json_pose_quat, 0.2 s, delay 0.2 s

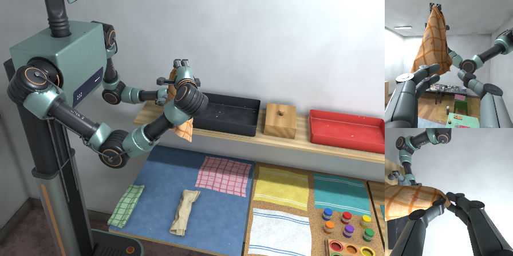R 480 -18 1506, -39 92 -4, 4 6 100, 0, tips 0 -7 146, 12 2 147, -12 1 147. L 410 83 1299, 15 -93 34, -99 -16 -1, 34, tips 0 26 145, 12 -25 147, -12 -25 147. Base. Camera 754 -1015 1975, -18 80 -56, 97 23 2
{"right": {"position": [0.480, -0.018, 1.506], "rotation": [0.159, 0.124, -0.710, -0.675], "gripper": 0.000, "thumb": [0.000, -0.007, 0.146], "index": [0.012, 0.002, 0.147], "middle": [-0.012, 0.001, 0.147]}, "left": {"position": [0.410, 0.083, 1.299], "rotation": [0.528, 0.434, -0.374, 0.627], "gripper": 0.034, "thumb": [0.000, 0.026, 0.145], "index": [0.012, -0.025, 0.147], "middle": [-0.012, -0.025, 0.147]}, "base": [0.000, 0.000, 0.000]}

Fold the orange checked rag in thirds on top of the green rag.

{"right": {"position": [0.479, -0.018, 1.507], "thumb": [0.000, 0.011, 0.136], "index": [0.012, -0.012, 0.140], "middle": [-0.012, -0.011, 0.140]}, "left": {"position": [0.391, 0.053, 1.301], "rotation": [0.502, 0.436, -0.325, 0.672], "thumb": [0.000, 0.027, 0.146]}}
